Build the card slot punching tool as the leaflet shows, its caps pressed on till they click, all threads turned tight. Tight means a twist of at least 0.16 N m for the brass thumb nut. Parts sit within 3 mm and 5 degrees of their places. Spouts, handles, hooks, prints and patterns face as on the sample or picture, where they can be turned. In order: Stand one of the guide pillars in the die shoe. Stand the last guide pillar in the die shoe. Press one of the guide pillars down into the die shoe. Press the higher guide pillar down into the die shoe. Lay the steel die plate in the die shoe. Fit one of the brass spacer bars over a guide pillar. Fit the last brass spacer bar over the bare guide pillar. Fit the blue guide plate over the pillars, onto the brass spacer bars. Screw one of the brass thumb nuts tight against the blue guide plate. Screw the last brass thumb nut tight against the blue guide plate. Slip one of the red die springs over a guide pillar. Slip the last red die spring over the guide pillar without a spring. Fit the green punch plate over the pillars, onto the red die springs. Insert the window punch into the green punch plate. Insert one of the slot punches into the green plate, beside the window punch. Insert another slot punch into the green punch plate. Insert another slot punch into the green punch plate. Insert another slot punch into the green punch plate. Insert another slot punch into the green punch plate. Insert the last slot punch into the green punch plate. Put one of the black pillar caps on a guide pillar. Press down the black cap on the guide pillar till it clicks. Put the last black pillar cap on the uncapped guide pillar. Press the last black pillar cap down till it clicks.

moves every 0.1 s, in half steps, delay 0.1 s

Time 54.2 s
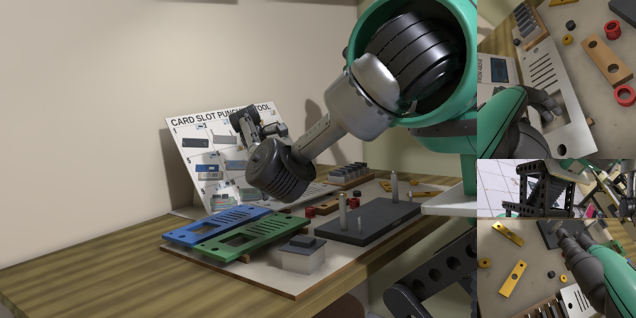C511 R594543593500600499490499401029t556604574i527643597m505653602r482642601l460623585e648500559 L517579539489599488433484427058t515490625i524416626m506416625r490460567l478461560e514544448

L531512525484500515500
L531526525486500512500
L526524522
L522514517
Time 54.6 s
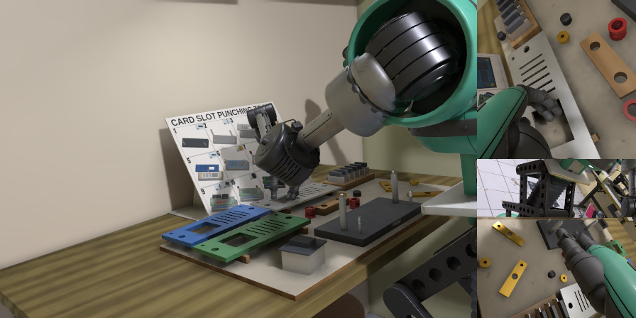C511 R594543593500600499490499401029t556604574i527643597m505653602r482642601l460623585e648500559 L524583545479595477435469430057t515490625i524416626m506419625r490460567l478461560e520539458

L519506514
L516506512m500494501
L511506508m500493501
Lm500492501
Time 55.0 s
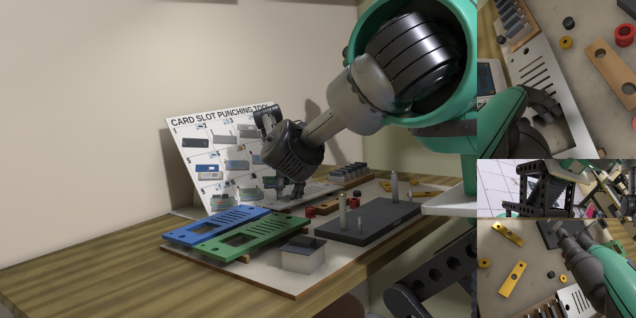C511 R594543593500600499490499401029t556604574i527643597m505653602r482642601l460623585e647500559 L527583547480595478435470430056t515490625i524416626m506421625r490460567l478461560e522538460

Lm501491501e497494500
Lm501491501
Lm501490501
L501506498
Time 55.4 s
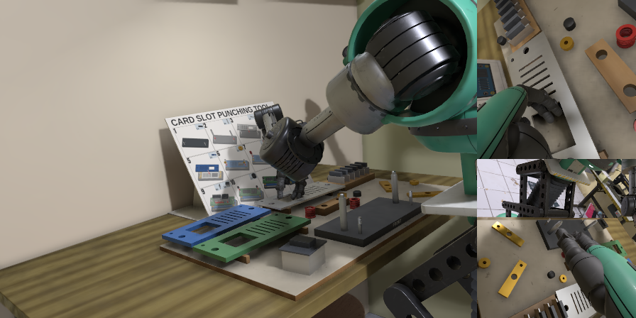C511 R594543593500600499490499401029t556604574i527643597m505653602r482642601l460623585e648500559 L527583548479595479435470430057t515490625i524416626m506419625r490460567l478461560e522537460

L495506494501500498500m500491500
L487504488505500494500m500491500
L475504477511500488500m500492500
L465502469516500485500
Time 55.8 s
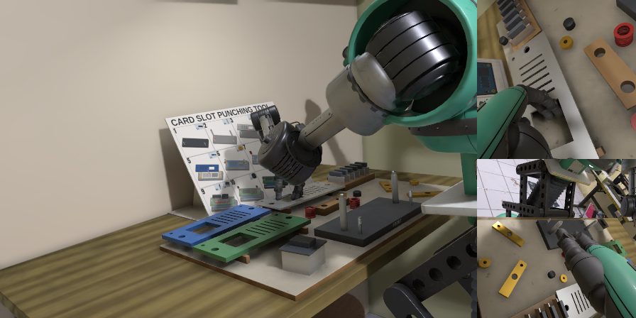C511 R595543593500600499490499401029t556604574i527643597m505653602r482642601l460623585e648500559 L525583545484597483434477429062t515490625i524416626m507410625r490460567l478461560e519541456

L465506469515500486500m500503500
L473512475513500490500m500506500
L485520486508500493500m500506500
L496524495
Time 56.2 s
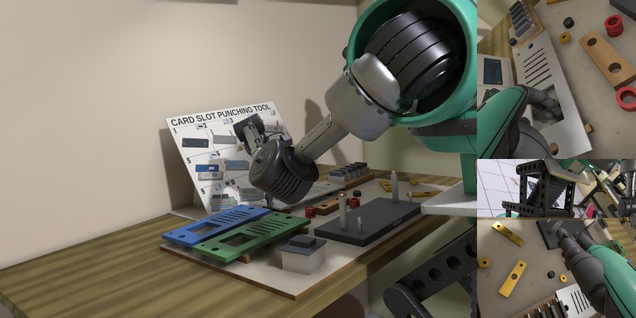C511 R594543593500600499490499401029t556604574i527643597m505653602r482642601l460623585e648500559 L519586541492599492433489427060t515490625i524416626m507415625r490460567l478461560e516546447

L500516500
hold
L498508499
hold
Li500498500
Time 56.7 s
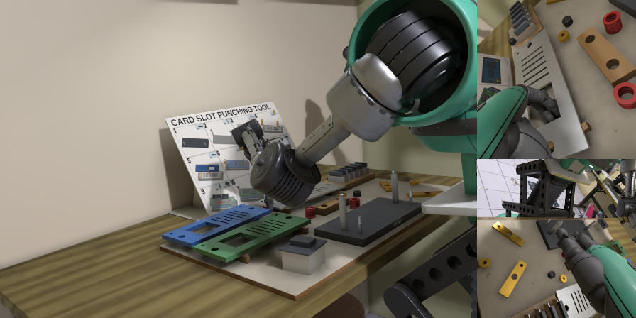C511 R594543593500600499490499401029t556604574i527643597m505653602r482642601l460623585e648500559 L519587541493600493432490427058t515490625i524418625m507417625r490460567l478461560e516546447

L498510499m499500500
L498512499
Lm499499500
Li499497500
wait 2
L498506499496500502500t500498500i500501501m500500501
L498500499495500504500t500490499i500505500m500504500r500500498l501500498
L498500499t501476496i499513499m500512498r500500497l501500497
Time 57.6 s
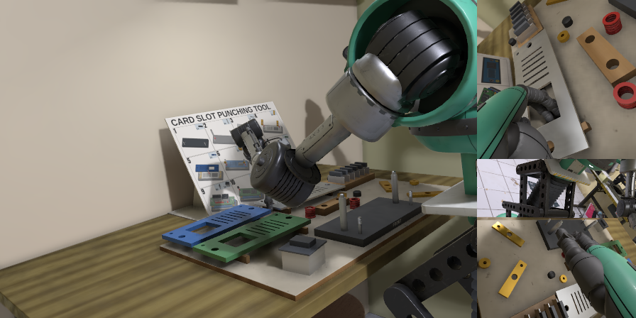C511 R594543593500600499490499401029t556604574i527643597m505653602r482642601l460623585e647500559 L519587541493600493432490427057t515489625i524417625m506416625r490460567l478461560e516546447

L495502496496500505500t502471494i499516498m500515497r500500497
L497500498t503467491i499516497m500515496r500500497l501500497
L499498502495500504500t503467490i499514497m500512497r500500497
L500490503487500510500i498515497r500500497l500500498
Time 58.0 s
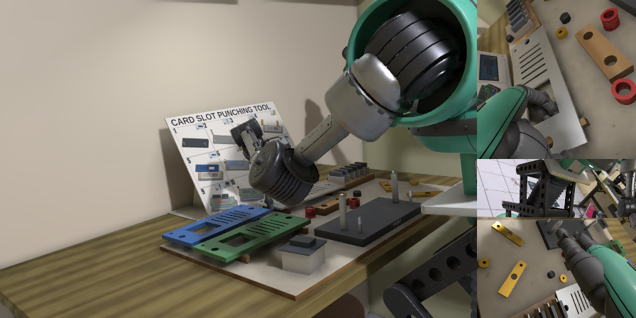C511 R594543593500600499490499401029t556604574i527643597m505653602r482642601l460623585e647500559 L518587540491599491433487427034t516477623i523427624m506428623r490460563l479461556e516546447

L505480506482500517500t502472490i498518496m500511497r500500497l500500498
L507476510479500522500t500488497i499512498m500506500r500500497l500500498
L510478507476500522500t500496500i500508499m500501501l500499498
L508480506476500522500t500498501i500503501m500497502r499499498l500499498
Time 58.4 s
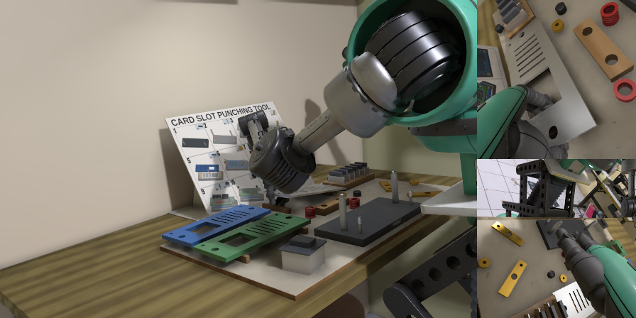C511 R594543593501600499490499401029t556604574i527643597m505653602r482642601l460623585e648500559 L518584540479595478435470430015t516467622i523435623m506439622r491460559l479461554e516541453

L506484505477500521500t500499500i500500501m500494502r499499498
L506490505482500514500t499500500i500499501m500494502l500499499
L506494505488500509500t500499500m500497501
L506494505487500510500t500498500m500501500e509474524
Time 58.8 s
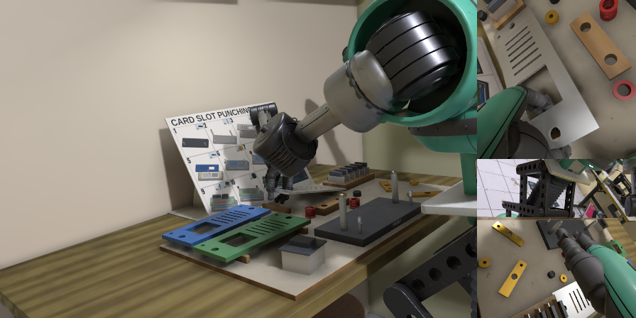C511 R594543593500600499490499401029t556604574i527643597m505653602r482642601l460623585e648500559 L518582541468589466440454435024t515473624i523434625m506434624r490460557l478459552e519535460

L506492505482500517500t500499500i500499500m500502499r500500501l500501501e512460534
L508492506478500519500t501499499i500498500m500501499e522452541
L508492506480500517500t501497499i500500499m500501499e530454540
L508494506488500513500t501497499i500499500m500499500e524468528
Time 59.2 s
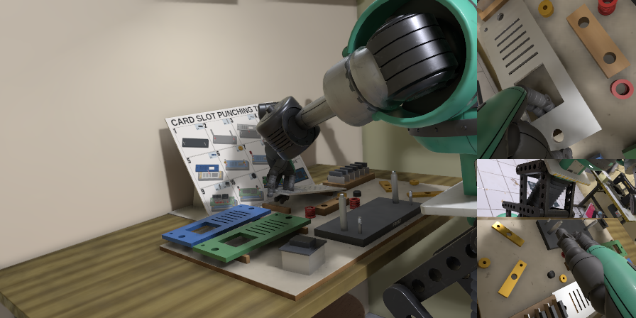C511 R594543593501600499490499401029t556604574i527643597m505653602r482642601l460623585e648500559 L518581541458578454447438443028t515477624i523433625m506435623r490460558l478460553e523526468

L506498505t500495499i500501500m500501500e512482514
L505500504m500500501e502490507
L502500501t500500501i500499500m500498502r500500508l501501507e498492503
L502500501t500499500i500501500e500494503
